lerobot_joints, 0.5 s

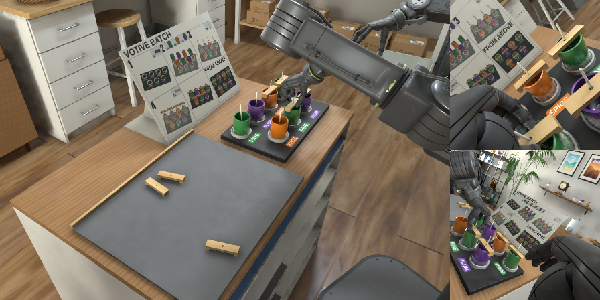R joints 82 72 -84 93 138 -52 -46, 520 -257 187, -3 44 -90, 59 73 34, 81, tips 13 -10 103, 18 89 104, 3 90 105, -11 90 102, -24 88 86. L joints 109 20 -124 108 61 -72 117, 525 69 91, 0 0 -100, -94 -34 0, 14, tips 12 -25 104, 20 -52 105, 5 -52 105, -9 -36 47, -19 -36 43. Torso joints 634. Base. Camera -129 807 662, 63 -46 -62, -59 -81 1
{"right_j1.pos": 81.9, "right_j2.pos": 71.5, "right_j3.pos": -84.0, "right_j4.pos": 93.5, "right_j5.pos": 138.4, "right_j6.pos": -51.9, "right_j7.pos": -45.7, "right_grip.pos": 100, "right_thumb_x.pos": 12.5, "right_thumb_y.pos": -10.4, "right_thumb_z.pos": 103.3, "right_index_x.pos": 17.7, "right_index_y.pos": 89.0, "right_index_z.pos": 104.3, "right_middle_x.pos": 3.3, "right_middle_y.pos": 89.6, "right_middle_z.pos": 105.3, "right_ring_x.pos": -10.5, "right_ring_y.pos": 89.9, "right_ring_z.pos": 102.2, "right_little_x.pos": -23.6, "right_little_y.pos": 87.9, "right_little_z.pos": 85.8, "left_j1.pos": 108.8, "left_j2.pos": 19.8, "left_j3.pos": -124.3, "left_j4.pos": 108.5, "left_j5.pos": 61.0, "left_j6.pos": -71.6, "left_j7.pos": 117.4, "left_grip.pos": 17, "left_thumb_x.pos": 12.4, "left_thumb_y.pos": -25.2, "left_thumb_z.pos": 104.3, "left_index_x.pos": 20.3, "left_index_y.pos": -51.5, "left_index_z.pos": 105.2, "left_middle_x.pos": 5.1, "left_middle_y.pos": -51.8, "left_middle_z.pos": 105.1, "left_ring_x.pos": -8.9, "left_ring_y.pos": -36.1, "left_ring_z.pos": 47.2, "left_little_x.pos": -18.5, "left_little_y.pos": -35.5, "left_little_z.pos": 43.0, "t1.pos": 634.0, "forward.pos": 0.0, "left.pos": 0.0, "turn_left.pos": 0.0}

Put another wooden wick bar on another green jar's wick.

{"right_j1.pos": 81.9, "right_j2.pos": 71.5, "right_j3.pos": -84.0, "right_j4.pos": 93.4, "right_j5.pos": 138.4, "right_j6.pos": -51.9, "right_j7.pos": -45.7, "right_grip.pos": 100, "right_thumb_x.pos": 12.5, "right_thumb_y.pos": -10.3, "right_thumb_z.pos": 103.3, "right_index_x.pos": 17.8, "right_index_y.pos": 89.0, "right_index_z.pos": 104.3, "right_middle_x.pos": 3.3, "right_middle_y.pos": 89.6, "right_middle_z.pos": 105.3, "right_ring_x.pos": -10.6, "right_ring_y.pos": 89.9, "right_ring_z.pos": 102.2, "right_little_x.pos": -23.7, "right_little_y.pos": 87.8, "right_little_z.pos": 85.8, "left_j1.pos": 108.1, "left_j2.pos": 19.7, "left_j3.pos": -124.6, "left_j4.pos": 108.3, "left_j5.pos": 60.3, "left_j6.pos": -71.4, "left_j7.pos": 117.9, "left_grip.pos": 0, "left_thumb_x.pos": 12.4, "left_thumb_y.pos": -27.2, "left_thumb_z.pos": 104.3, "left_index_x.pos": 20.3, "left_index_y.pos": -50.5, "left_index_z.pos": 105.2, "left_middle_x.pos": 5.1, "left_middle_y.pos": -50.8, "left_middle_z.pos": 105.0, "left_ring_x.pos": -9.1, "left_ring_y.pos": -36.4, "left_ring_z.pos": 47.1, "left_little_x.pos": -18.2, "left_little_y.pos": -35.5, "left_little_z.pos": 43.0, "t1.pos": 634.0, "forward.pos": -0.1, "left.pos": 0.1, "turn_left.pos": 0.0}
